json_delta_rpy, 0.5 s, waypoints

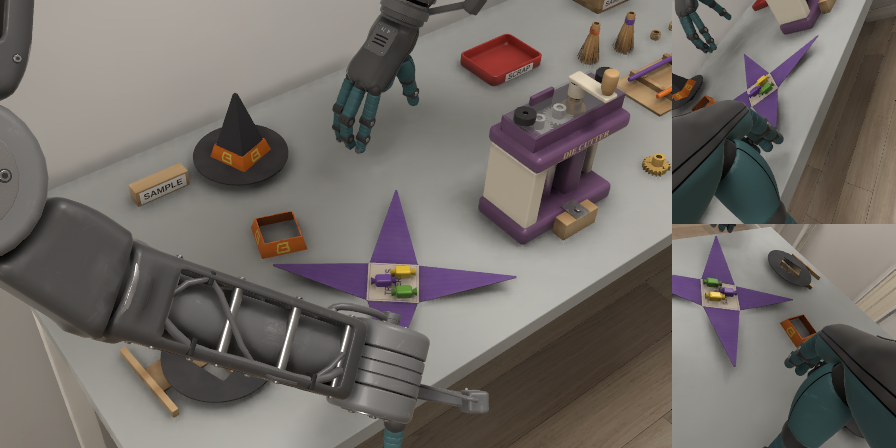R 223 -140 86, 3 -9 -100, -37 92 -10, 96, tips 15 -12 123, 21 106 124, 4 106 125, -13 107 122. L -176 60 44, -5 3 -100, -87 49 6, 96, tips 15 12 123, 21 -106 124, 4 -106 126, -13 -107 122. Base. Camera -629 335 826, 65 -31 -69, -43 -90 0

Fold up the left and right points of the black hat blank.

{"right": {"position": {"x": -5.8, "y": -12.2, "z": -32.7}, "rotation": {"roll": 2.0, "pitch": 0.2, "yaw": 33.7}, "thumb": {"thumb_x": -0.1, "thumb_y": 0.0, "thumb_z": 0.0}, "index": {"index_x": 0.0, "index_y": -0.1, "index_z": 0.0}, "ring": {"ring_x": 0.0, "ring_y": -0.1, "ring_z": 0.0}}, "left": {"position": {"x": -0.5, "y": -0.3, "z": 0.1}, "rotation": {"roll": -0.2, "pitch": -0.3, "yaw": 0.8}, "thumb": {"thumb_x": 0.0, "thumb_y": 0.2, "thumb_z": -0.1}, "index": {"index_x": 0.2, "index_y": 0.1, "index_z": 0.2}, "middle": {"middle_x": 0.2, "middle_y": -0.4, "middle_z": 0.0}, "ring": {"ring_x": 0.1, "ring_y": -0.2, "ring_z": 0.0}}, "base": {"forward": 0.1, "left": -0.1, "turn_left": 0.0}}
